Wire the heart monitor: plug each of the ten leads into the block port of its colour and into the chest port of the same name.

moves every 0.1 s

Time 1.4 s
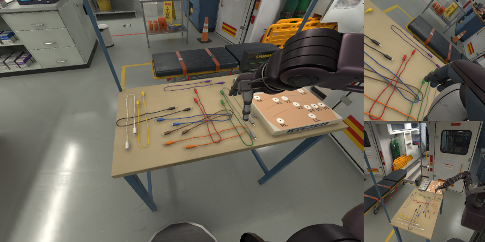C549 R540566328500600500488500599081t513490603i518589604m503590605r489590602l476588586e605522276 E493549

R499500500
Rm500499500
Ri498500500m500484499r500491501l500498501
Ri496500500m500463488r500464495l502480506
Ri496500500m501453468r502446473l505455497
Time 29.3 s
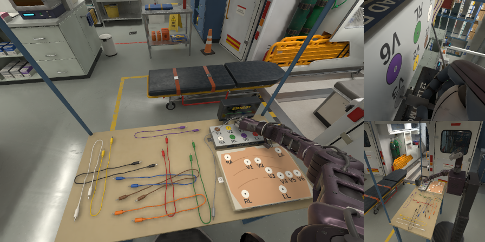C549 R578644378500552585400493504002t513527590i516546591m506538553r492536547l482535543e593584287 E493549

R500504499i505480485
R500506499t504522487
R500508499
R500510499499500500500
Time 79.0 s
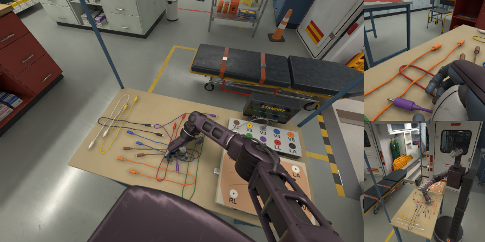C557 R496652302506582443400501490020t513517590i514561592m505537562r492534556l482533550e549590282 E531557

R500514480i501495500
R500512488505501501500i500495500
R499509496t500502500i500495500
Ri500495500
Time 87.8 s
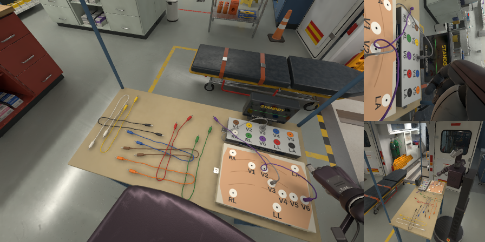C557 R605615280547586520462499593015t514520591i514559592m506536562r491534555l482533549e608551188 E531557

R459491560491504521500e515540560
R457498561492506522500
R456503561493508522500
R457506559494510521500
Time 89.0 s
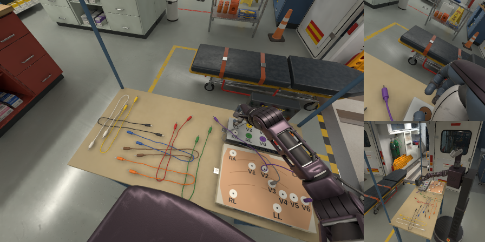C557 R556630345471595513536498593015t514520591i514559591m506536562r491534555l482533550e590592253 E531557

R473536534509538518500
R479536524511538515500
R485533515511534512500
R488528510510529509500e456524498
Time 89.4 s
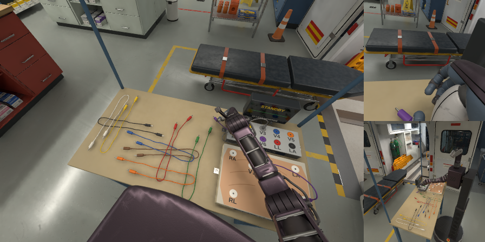C557 R548642355465585540574500567015t514520591i514559591m506536562r491534555l482533550e569607257 E531557

R493520506507520506500
R496513503504513503500
R498506501502506501500
R499502500
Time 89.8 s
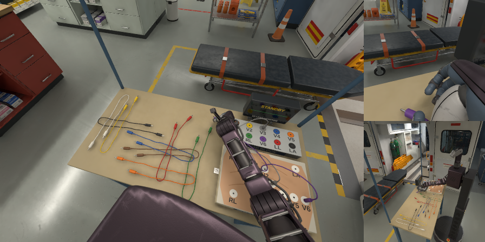C557 R546646357468581549584500554015t514520591i514559591m506536562r491534555l482533550e560610257 E531557

hold
hold
R499494501495504497500
R498488502490508495500
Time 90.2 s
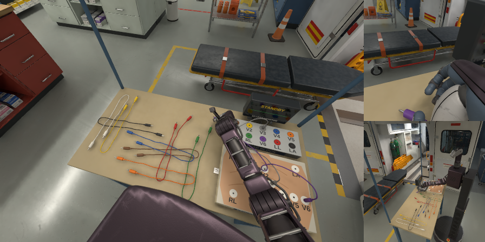C557 R547646357470582548585500553015t514520591i514559591m506536562r491534555l482533550e559610258 E531557

R496482504485512492500e486484530
R495483505482514491500e487476538
R493494511487511493500e489472538
R492510516493505496500e490475531
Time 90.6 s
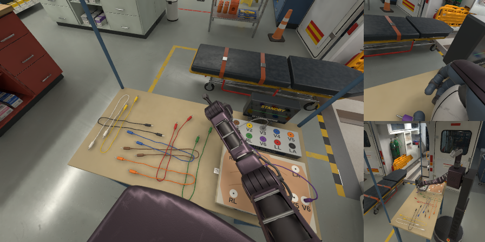C557 R545642359486593534593500538015t514520591i514559591m506536562r491534555l482533550e555602270 E531557

R495521513e493483519
R498524506e496491510
R500521500e498496504
R500516498e499498502
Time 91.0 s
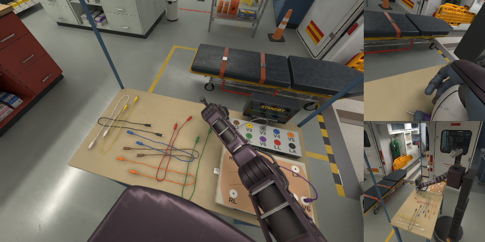C557 R545651362487593533593500538015t514520591i514559591m506536562r491534555l482533550e552598275 E531557

R499509499e499500501
Re500501500
hold
hold
hold
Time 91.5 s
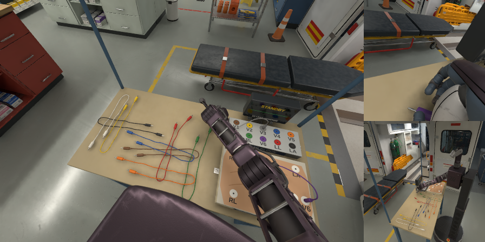C557 R545652362486593533592500538015t514520591i514559591m506536562r491534555l482533550e552597276 E531557

R500506497t501505500i501495500e501499500
R501512496500501500500e501498501
R501515496i500495500e500498502
R500513498t500502500i500495500e498498503
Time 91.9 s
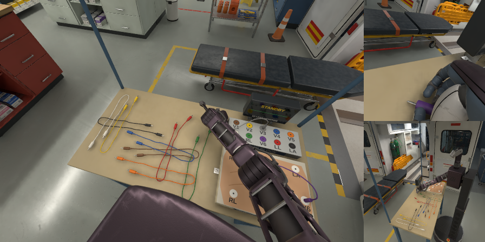C557 R545657361487593533593500537008t515524591i515554592m506536562r491534555l482533550e552597276 E531557

R499508500i501495500e498497502
Rt500502500i501495500e500497502
Rt500497500i501495500
Ri500495500
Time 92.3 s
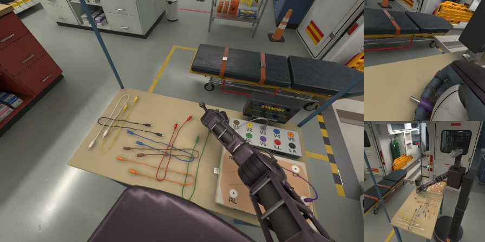C557 R545658361487593533593500537006t515524591i516548592m506536562r491534555l482533550e552596277 E531557

Rt500500499i500499500e502497501
Rt500504499i500498498m500500499r500500499l500500499
Rt500506499i500498498m500500497r500500497l500500498
Rl501500498
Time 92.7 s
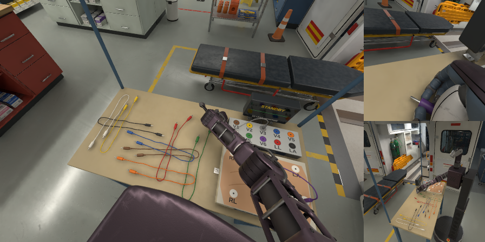C557 R545658361487593533593500537004t515525590i515547591m506536560r491534553l482533549e553595277 E531557

Ri501496499m500500497l501500498
Rt500502499i501497499m500500497r500500498l501500498
R499498502t500503499i501496498r500500498l500500498
R497495507t500504499m500500498r500500498l500500498e496491508
